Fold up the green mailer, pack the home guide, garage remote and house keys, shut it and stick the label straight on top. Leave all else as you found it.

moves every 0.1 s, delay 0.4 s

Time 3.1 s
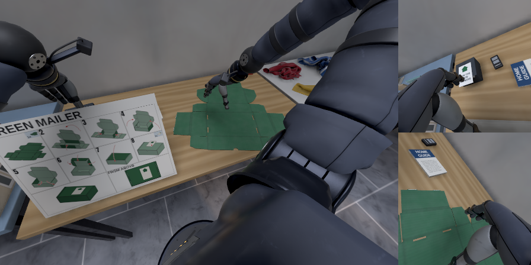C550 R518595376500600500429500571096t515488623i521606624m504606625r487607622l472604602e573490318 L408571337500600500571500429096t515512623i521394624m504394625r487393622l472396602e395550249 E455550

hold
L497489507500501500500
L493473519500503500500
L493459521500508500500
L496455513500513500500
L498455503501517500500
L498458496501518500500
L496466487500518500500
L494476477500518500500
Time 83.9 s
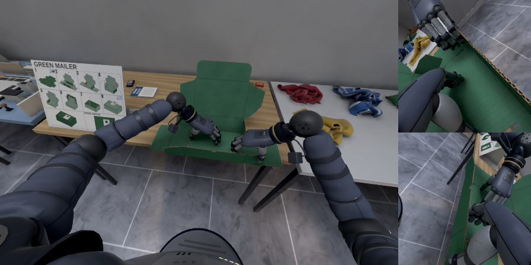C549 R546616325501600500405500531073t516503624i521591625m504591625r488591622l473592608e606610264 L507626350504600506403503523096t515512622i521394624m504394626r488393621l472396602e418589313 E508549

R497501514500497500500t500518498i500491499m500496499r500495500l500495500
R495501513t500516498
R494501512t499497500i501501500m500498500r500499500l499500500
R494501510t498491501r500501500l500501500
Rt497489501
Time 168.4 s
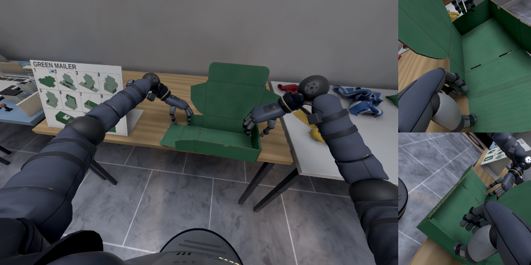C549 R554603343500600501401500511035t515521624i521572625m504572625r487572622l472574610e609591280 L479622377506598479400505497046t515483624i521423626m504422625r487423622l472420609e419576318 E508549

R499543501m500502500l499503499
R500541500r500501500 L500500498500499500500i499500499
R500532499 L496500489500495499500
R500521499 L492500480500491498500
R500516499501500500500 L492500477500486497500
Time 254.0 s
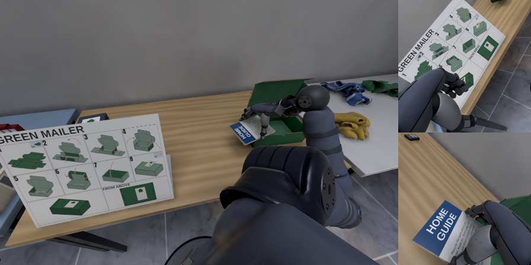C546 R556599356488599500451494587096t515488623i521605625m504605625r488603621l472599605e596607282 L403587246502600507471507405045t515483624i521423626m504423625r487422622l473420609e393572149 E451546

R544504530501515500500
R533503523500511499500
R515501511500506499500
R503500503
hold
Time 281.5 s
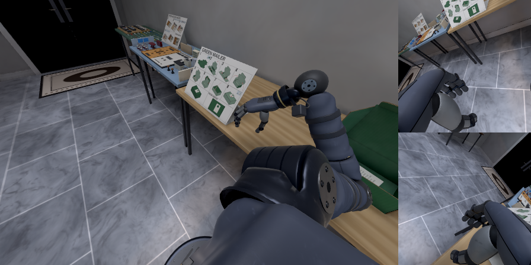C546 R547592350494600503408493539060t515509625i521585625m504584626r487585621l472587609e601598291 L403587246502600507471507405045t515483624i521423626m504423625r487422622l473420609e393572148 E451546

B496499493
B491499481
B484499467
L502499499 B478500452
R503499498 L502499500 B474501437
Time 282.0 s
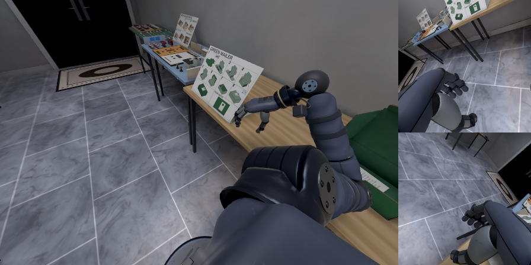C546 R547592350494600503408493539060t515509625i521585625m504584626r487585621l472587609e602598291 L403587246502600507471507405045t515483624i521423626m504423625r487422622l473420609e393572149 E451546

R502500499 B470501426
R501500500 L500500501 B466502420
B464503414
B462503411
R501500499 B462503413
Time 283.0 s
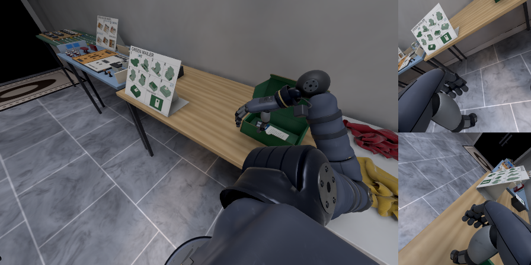C546 R548592349494600503408493539060t515509625i521585625m504584626r487585621l472587609e601598290 L403587247502600507471507405045t515483624i521423626m504423625r487422622l473420609e393572149 E451546

B481502458
R498500501 L498501500 B486502473
R498500501 B492502486
R498500501 L499500499 B500501492
B512501488
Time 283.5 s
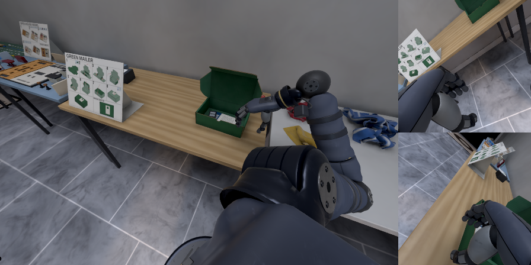C546 R547592349493600503408493539060t515509625i521585625m504584626r487585621l472587609e601599290 L403587247502600507471507405045t515483624i521423626m504423625r487422622l473420609e392572149 E451546

B525501473
R499501502 L498502503 B538500456
B548499440
L499501503 B556498431
L500500502 B560497425
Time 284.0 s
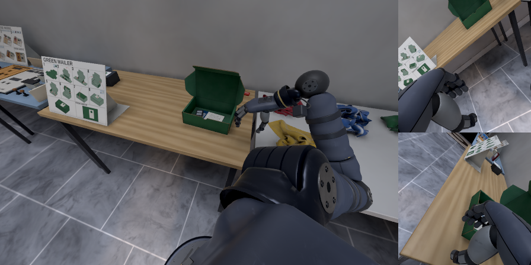C546 R547592350493600503408493539060t515509625i521585625m504584626r487585621l472587609e601599291 L403587247502600507471507405045t515483624i521423626m504423625r487422622l473420609e392572149 E451546

B562496422
R501500500 B562496423
B559496429
B552497437
B542498448
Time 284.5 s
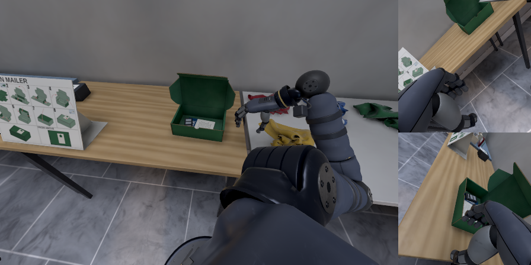C546 R547592349494600503408493539060t515509625i521585625m504584626r487585621l472587609e602598291 L403587247502600507471507405045t515483624i521423626m504423625r487422622l473420609e393572149 E451546

R501500499 B531499462
B518499477
R501499499
R500499499 L501499497
hold
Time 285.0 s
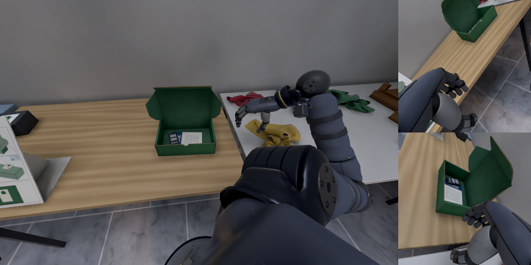C546 R548592349494600503408493539060t515509625i521585625m504584626r487585621l472587609e602598289 L403587246502600506471507405045t515483624i521423626m504423625r487422622l473420609e394572148 E451546

hold
R499500501
hold
hold
R501507507500507500500
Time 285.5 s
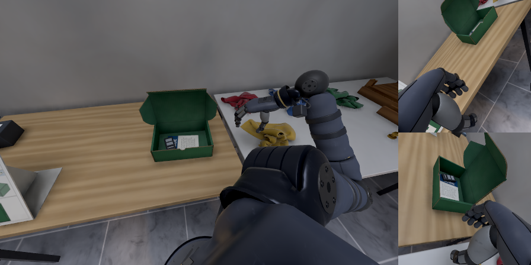C546 R547592350494600503408493539060t515509625i521585625m504584626r487585621l472587609e601598291 L403587246502600507471507405045t515483624i521423626m504423625r487422622l473420609e393572149 E451546

R500514516499515501500
R500517519498518501500
R501517519499518501500
R501516519499518501500
R500516520499519501500
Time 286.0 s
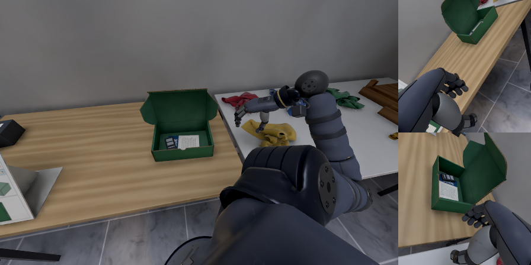C546 R547593351494600503410493542060t515509625i521585625m504584626r487585621l472587609e601599290 L403587246502600507471507405045t515483624i521423626m504423625r487422622l473420609e393572149 E451546

R498516523499519500500
R497515526499518500500
R495513532500518501500
R492511538500518501500
R489508544499517501500
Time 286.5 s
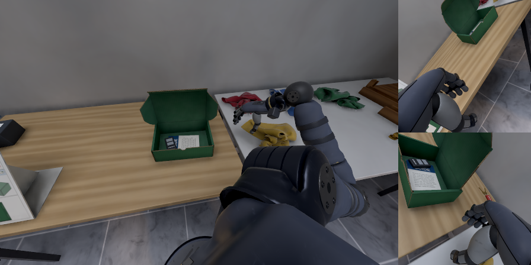C546 R547602361493600502429493570060t515509625i521585625m504584626r487585621l472587609e600601288 L403587246502600507471507405045t515483624i521423626m504423625r487422622l473420609e393572149 E451546

R486506549499515500500
R485505551499515500500
R485504551500515501500
R486504550500515501500
R485504550500515501500
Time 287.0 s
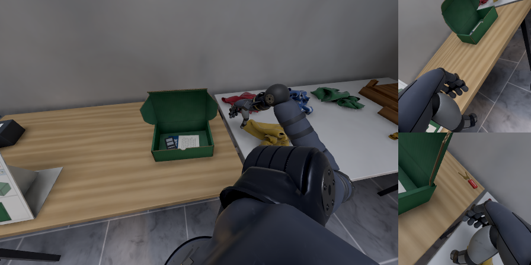C546 R544609379492600502456494590060t515509625i521585625m504584626r487585621l472587609e597601299 L403587246502600507471507405045t515483624i521423626m504423625r487422622l473420609e393572149 E451546

R481503550500514500500e486471542
R478502547500512500500e485465542
R479500540500509501500
R480499532500507501500
R481498528500506501500
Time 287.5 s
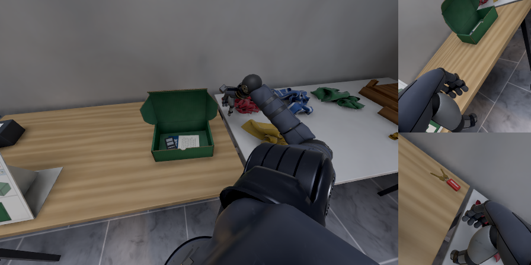C546 R536612406492600502482496598060t515509625i521585625m504584626r487585621l472587609e591592322 L403587246502600507471507405045t515483624i521423626m504423625r487422622l473420609e393572149 E451546

R483497527500506500500
R482498527500505501500e465513518
R480498526500505501500e456525516
R476499529500505500500e448520518
R472498536500506500500
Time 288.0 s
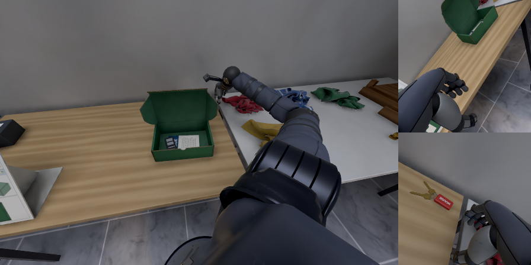C546 R525612426492600503498497600060t515509625i521585625m504584626r487585621l472587609e582576340 L403587246502600507471507405045t515483624i521423626m504423625r487422622l473420609e393572149 E451546

R475497529500505500500
R487498514
R498499503501501500500
hold
hold
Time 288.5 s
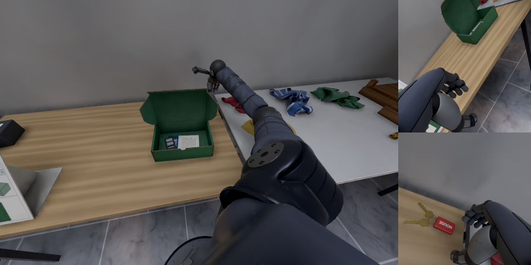C546 R513611442491600502509498600060t515509625i521585625m504584626r487585621l472587609e557583350 L403587246502600507471507405045t515483624i521423626m504423625r487422622l473420609e393572148 E451546

R497508501500497500500
R494518504500492500500
R494527505500491500500
R495529504500494500500
R497527502500497500500
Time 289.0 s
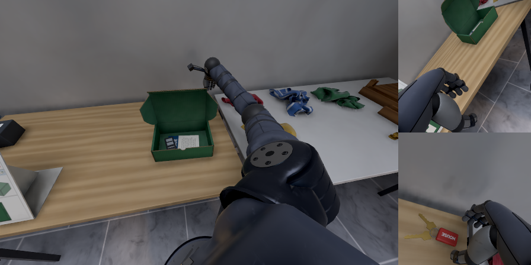C546 R510611446492600503511498599060t515509625i521585625m504584626r487585621l472587609e551582352 L403587246502600507471507405045t515483624i521423626m504423625r487422622l473420609e393572149 E451546

R499523500
R501515500
R500506500
Rm500501500
R500502500500500500500i500499500m500499500r500499500l500499500
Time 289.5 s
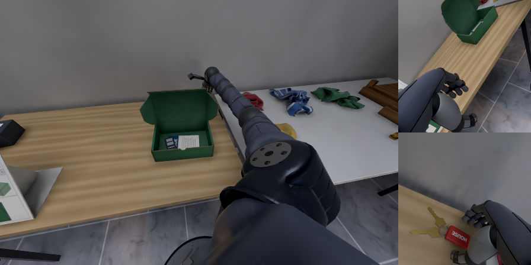C546 R508623447491600502500498600060t515509625i521585625m504584626r487585621l472587609e549586351 L403587246502600507471507405045t515483624i521423626m504423625r487422622l473420609e393572148 E451546

Rt500509500i500491500m500490500r500491500l500490500
Rt500511500i500488500m500488500r500488500l500487500
Rt500511500i500488500m500488500r500488500l500488500
R500502500t500511500i500488500m500487500r500488500l500488500
Rt500510500i500487500m500488500r500488500l500488500
Rt500511500i500492500m500494500r500489500l500495500
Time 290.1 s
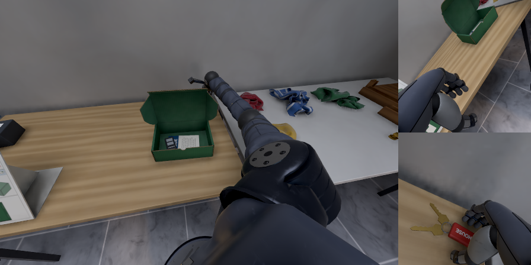C546 R508627448491600502500498600058t515509625i521583626m504582625r487583622l472584609e548587350 L403587246502600507471507405045t515483624i521423626m504423625r487422622l473420609e393572149 E451546

Rt500502500m500499500r500495500l500495500
Rt501509498i500496499m500498499r500499500l500496500
Rt501517495i500492497m500495498r501497499
Rt502524493i500489496m501494497
hold
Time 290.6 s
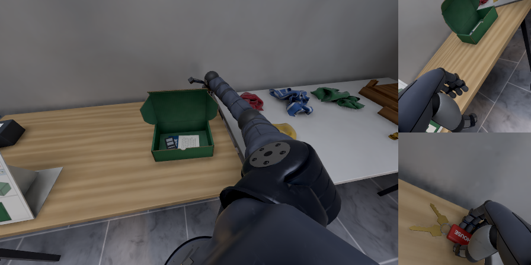C546 R508627448491600502500498600028t515521625i521565626m504565626r487564622l472565609e548587350 L403587246502600507471507405045t515483624i521423626m504423625r487422622l473420609e393572149 E451546

Rt501523494i499486496m501492498l500498500
R500495500
R500484500
R500470500
R500460500
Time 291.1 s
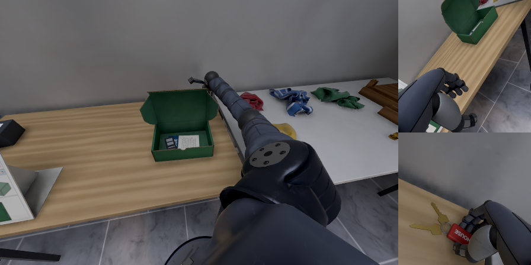C546 R508627447491600502500498600026t516523624i521565626m504565625r488564622l472561609e548587350 L403587246502600507471507405045t515483624i521423626m504423625r487422622l473420609e393572149 E451546

R500467500
R500484500
hold
hold
hold
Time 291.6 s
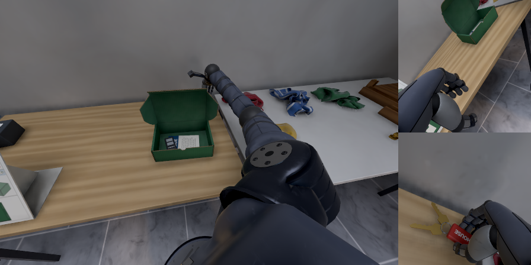C546 R508616447491600502500498600026t516523625i520565626m504564626r488563622l473560609e549584352 L403587246502600507471507405045t515483624i521423626m504423625r487422622l473420609e393572149 E451546

hold
hold
hold
R501500499
R501499499t500523493i500487496m500493497r500497499
hold
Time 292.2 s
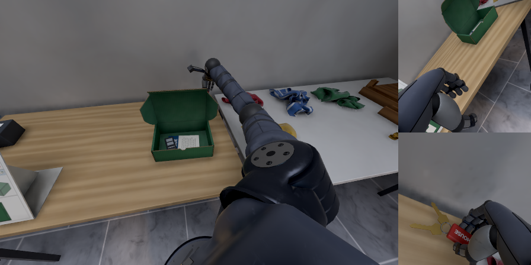C546 R508612447491600502500498600026t516523625i520565626m504564626r488563622l473559609e549582352 L403587246502600507471507405045t515483624i521423626m504423625r487422622l473420609e393572149 E451546

hold
R512493483500503500500
R524486465500505500500
R531481456500506500500
R530481456500507501500e556486480
R527482457499506500500e548487479
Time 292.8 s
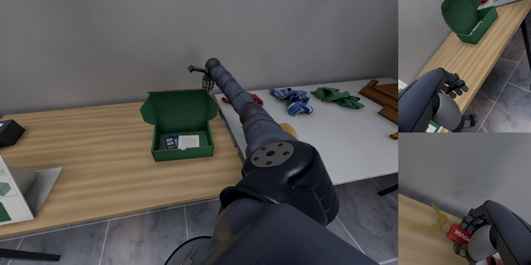C546 R508612447491600502500498600026t516523624i521565626m504564626r488563622l473559609e549582352 L403587246502600507471507405045t515483624i521423626m504423625r487422622l473420609e393572149 E451546

R525483457499505500500e537496478
R526485456e527512475
R527488454499500500500
R527493453499494500500
R526497452499489499500t499523494r500496499
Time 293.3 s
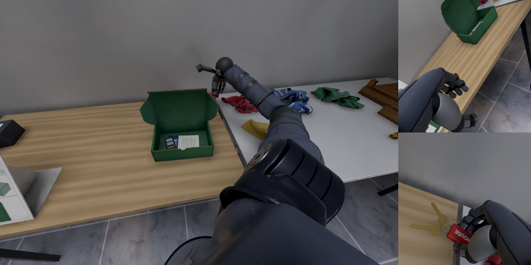C546 R522603427491600504511497599026t516523624i521565626m504564626r488563622l473559609e576579343 L403587246502600507471507405045t515483624i521423626m504423625r487422622l473420609e393572149 E451546

R526501450499486499500
R525502449499484499500
R525503449499483500500
R523503450499482500500
R520503451499482500500
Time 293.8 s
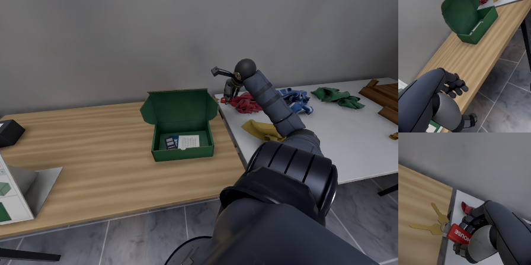C546 R535598403491600504505497600026t516523624i521565626m504564626r487563622l473559609e587593326 L403587246502600507471507405045t515483624i521423626m504423625r487422622l473420609e393572149 E451546

R517503452499482499500e506513461
R507503457499481499500e509504466
R495502464499481500500e508500476
R482502472499481500500e511494485
R474502478499481500500e511490493
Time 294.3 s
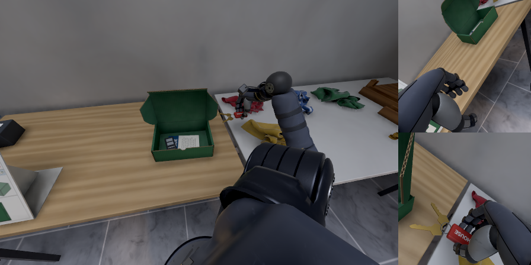C546 R548599377491600501475497597026t515523625i521565626m504564625r487563622l473559609e590607304 L403587246502600507471507405045t515483624i521423626m504423625r487422622l473420609e393572149 E451546

R469501481499480500500e507492502
R467501482499481501500
R466501482500481501500
R465501482500481500500
R463501483500482500500
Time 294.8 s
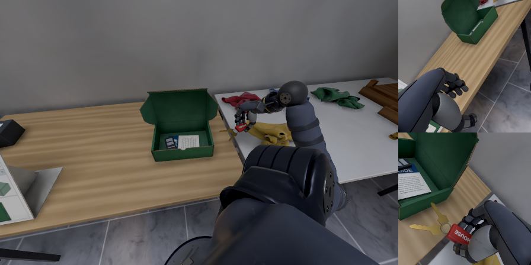C546 R543600359492600497444498582026t515523625i521565626m504564625r487563622l473559609e595606293 L403587246502600507471507405045t515483624i521423626m504423625r487422622l473420609e393572149 E451546

R459501485500485501500
R456501493500496501500
R456502501500507500500
R462501508500514500500
R471501512500518501500e489489531
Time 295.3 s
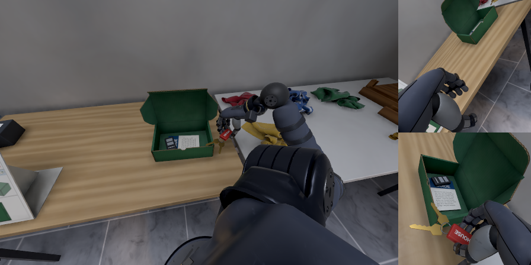C546 R525601349494600494419498558026t515523625i521565626m504564625r487563622l473559609e595604300 L403587246502600507471507405045t515483624i521423626m504423625r487422622l473420609e393572149 E451546

R476500514500520501500e487490529
R477500513500519501500e488484530
R477500513500519501500
R478501513500519500500
R478501513500519500500
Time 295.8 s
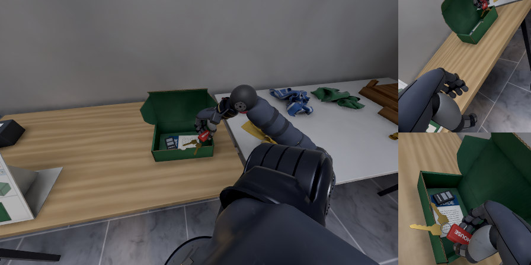C546 R504602349493600495425499567026t515523625i521565626m504564625r487563622l473559609e591597317 L403587246502600507471507405045t515483624i521423626m504423625r487422622l473420609e393572148 E451546

R479502513501518501500
R487513509501512501500e488486516
R495527503500505500500
R500536499
R500537499
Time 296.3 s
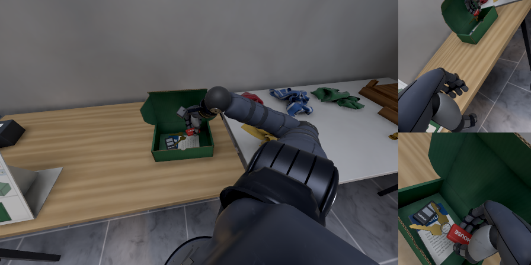C546 R492603356492600497453499588026t515523625i521565626m504564625r487563622l473559609e584584335 L403587246502600507471507405045t515483624i521423626m504423625r487422622l473420609e393572148 E451546

R500532499
R500525499t499520495i500489497m500495498
R500514500t499508498i500496499m500498499r500498499
Rt500499500i500501500m500501500r500501500
Rt500498500i500502500m500502500r500502500l500502500
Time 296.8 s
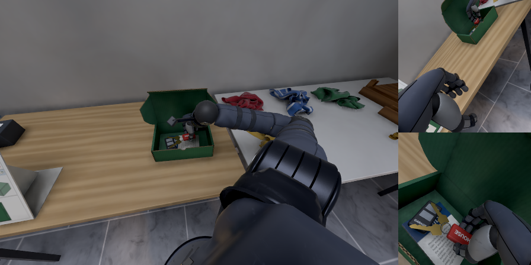C546 R489616359491600499463498593026t515523625i521565626m504564625r487563622l473559609e582585336 L403587246502600507471507405045t515483624i521423626m504423625r487422622l473420609e393572149 E451546

R500501500t500497500i500503500m500503500r500503500l500504500
R500501500t500497500i500504500m500504500r500504500l500505500
Rt500492500i500511500m500511500r500513500l500513500
Rt500495500m500511500r500511500l501514501
Rt500498500r500509500l500513500
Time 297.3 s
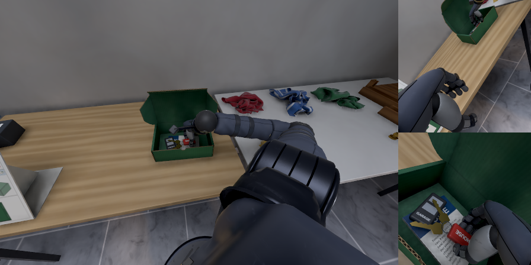C546 R489622359491600499463498593030t515521625i521566626m504565626r487564622l473560609e583588334 L403587246502600507471507405045t515483624i521423626m504423625r487422622l473420609e393572149 E451546

Rl500508500
hold
hold
R500498500
R500484500
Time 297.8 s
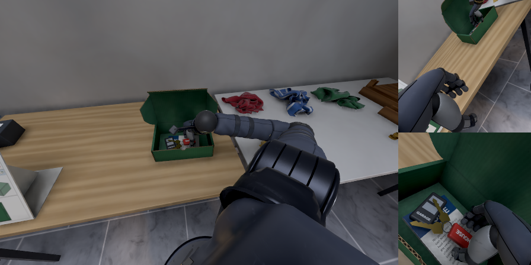C546 R489623359491600499463498593048t515514625i521577626m504577626r487577622l473576610e583588334 L403587246502600507471507405045t515483624i521423626m504423625r487422622l473420609e393572149 E451546

R500465500
R500454500
R499453499t500504500i500497500m500497500r501497500l500499500e492481516
R487465492500494500500t500506499m500498499l500497500
R472481482501488500500t500503500m500498500l500500499
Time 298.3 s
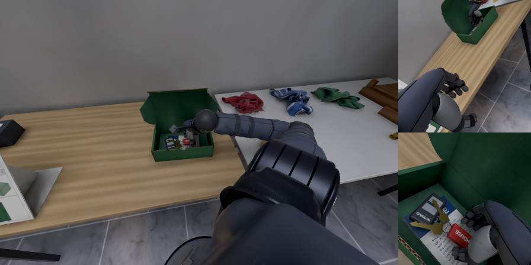C546 R489620359491600499463498593048t515515625i521578626m504578626r487578622l473580610e582587334 L403587246502600507471507405045t515483624i521423626m504423625r487422622l473420609e393572148 E451546

R463490477501484500500m500498500l500498500
R462491476502483500500
R467491478502482500500m500499500
R473492480502482500500
R480493483501483500500
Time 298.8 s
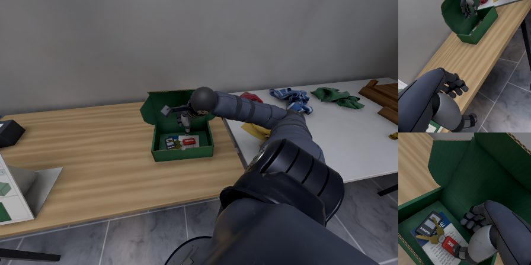C546 R483601355491600499455497589041t515520624i521575626m504576625r488575622l473578609e574582343 L403587246502600507471507405045t515483624i521423626m504423625r487422622l473420609e393572149 E451546

R484494485501483500500
R488495486501483500500
R490495487502483500500
R492495488502483500500
R493495489501483500500
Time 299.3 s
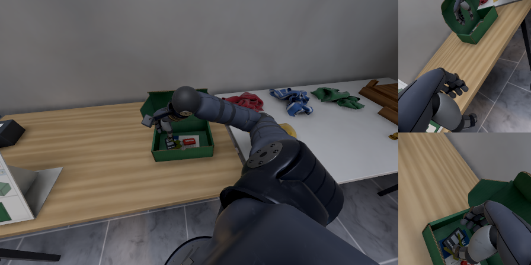C546 R467597344492600500429495570041t515519625i521575626m504575625r488575622l473577610e557589347 L403587246502600507471507405045t515483624i521423626m504423625r487422622l473420609e393572149 E451546

R494496489501483500500
R494495489502483500500
R495495489502483500500
R495496489501484500500
R496498492501489500500
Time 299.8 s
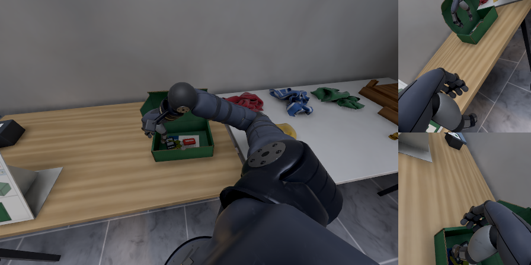C546 R462594337493600500411494545041t515519625i521575626m504575625r488575622l473577610e553589349 L403587246502600507471507405045t515483624i521423626m504423625r487422622l473420609e393572149 E451546

R498499497
hold
hold
hold
B500500495
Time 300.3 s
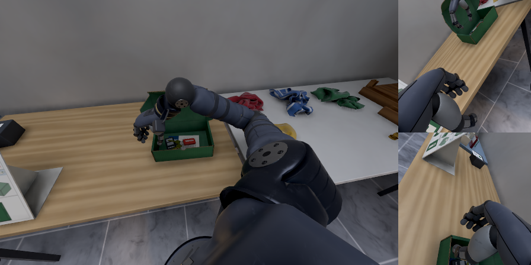C546 R459592332493600502402493518041t515519625i521575626m504575625r488575622l473577610e551588349 L403587246502600507471507405045t515483624i521423626m504423625r487422622l473420609e393572148 E451546

B500500485
B500500472
R501500501 B500500460
R502500501 L501500501 B500500449
B499500440
L500500501 B499500432
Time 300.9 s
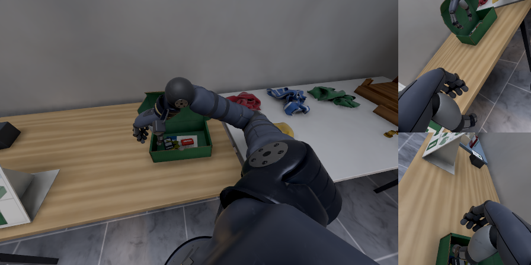C546 R459592332493600502402493517041t515519625i521575626m504575625r488575622l473577610e550588350 L403587246502600507471507405045t515483624i521423626m504423625r487422622l473420609e394572147 E451546

B499500426
B500500422
L501500501 B499500422
B499500422
B499500424
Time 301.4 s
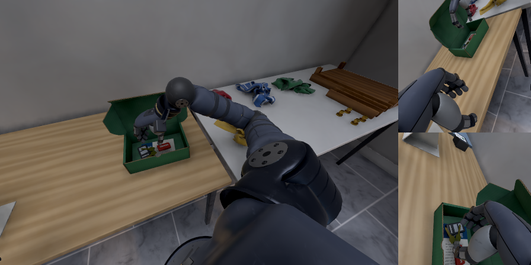C546 R460592332493600502402493517041t515519625i521575626m504575625r488575622l473577610e548588351 L403587247502600507471507405045t515483624i521423626m504423625r487422622l473420609e395572145 E451546

B499500428
B499500436
L499500499 B499500444
B499499453
B499499465
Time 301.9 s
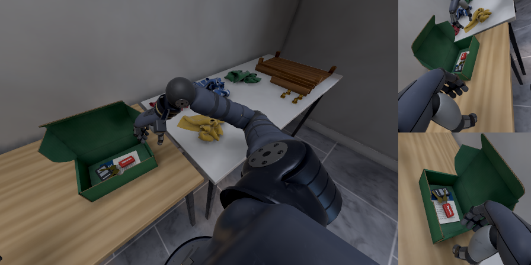C546 R460592332493600502402493517041t515519625i521575626m504575625r488575622l473577610e548588350 L403587247502600507471507405045t515483624i521423626m504423625r487422622l473420609e395572146 E451546

B499499477
L500500499 B499499489
R498500499 L500500498
hold
hold
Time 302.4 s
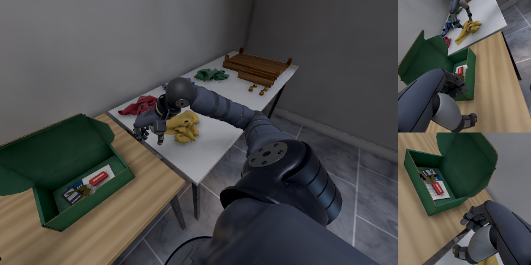C546 R460592332493600501402493517041t515519625i521575626m504575625r488575622l473577610e550588349 L403587247502600507471507405045t515483624i521423626m504423625r487422622l473420609e393572148 E451546

hold
B500500500
E513500
E539502
E574504
E605506
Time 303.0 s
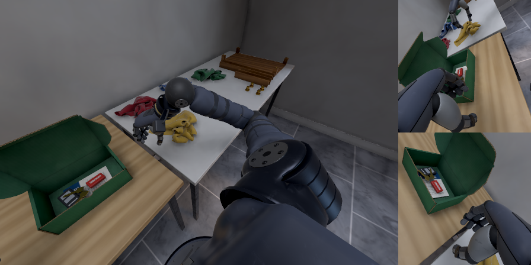C546 R459592331493600502402493517041t515519625i521575626m504575625r488575622l473577610e551588349 L403587246502600507471507405045t515483624i521423626m504423625r487422622l473420609e393572148 E451546

E625507
E630508
E618507
E591506
E555503
